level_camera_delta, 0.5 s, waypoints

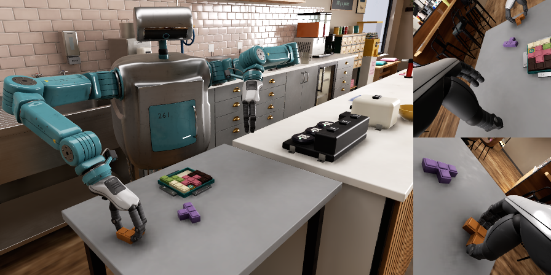R -196 449 586, 0 100 0, 85 0 -53, 42, tips 15 18 124, 21 75 125, 4 76 125. L 127 297 914, 0 100 -1, 8 1 100, 78, tips 15 0 124, 21 -93 125, 4 -93 125. Camera 470, -1 35 94, 100 2 0

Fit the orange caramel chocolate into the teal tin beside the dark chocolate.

R501479502500500500485t501510498i500492498m500496499 L500500500500500500501t500500500i500500500m500500500
